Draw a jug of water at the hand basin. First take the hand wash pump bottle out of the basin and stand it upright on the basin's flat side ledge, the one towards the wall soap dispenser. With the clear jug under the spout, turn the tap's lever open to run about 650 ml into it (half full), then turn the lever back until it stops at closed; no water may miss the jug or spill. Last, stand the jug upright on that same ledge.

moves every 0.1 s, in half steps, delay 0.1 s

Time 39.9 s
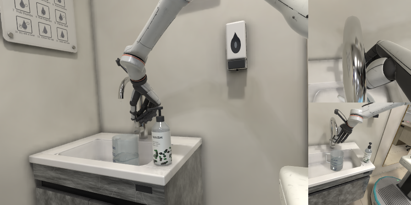C503 R479525476455584530572515567000t519556676i530581678m506571675r482574673l461577655e545427357

Rt500499500i500502500m500503500r500503500l500503500
Rt500499500i500503500m500503500r500503500l500503500
Rt501493500i500507500m500510501r500509500l500509500
Rt502491500m500512502r500510500
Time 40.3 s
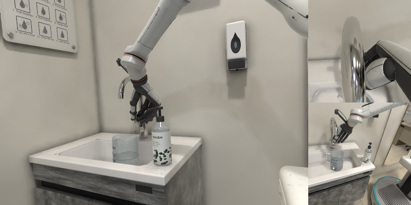C503 R479525476455584529572515567008t519552676i530586678m506576675r482579673l461583655e545427357

Rt502493500i500503500m500510502r500509500l500508500
Ri500499500
R502498496t501498500i501500500m500504501r500504500l500504500
R515492486t501492500i500506500m500509500r500508500l500508500
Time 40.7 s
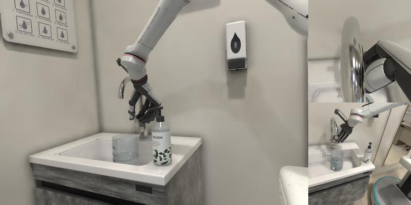C503 R479525476455584529572515567020t521546676i530588678m506586677r482588673l461590655e545427357

R525486473t501487500i500512500m500514500r500512500l500512500
R525486463500502497500t500484500i500516500m500515500r500512500l500514500
R519492458t500483500i500517500m500516500r500513500l500516500
R509498456500502497500t500483500i500517500m500517500r500514500l501514500
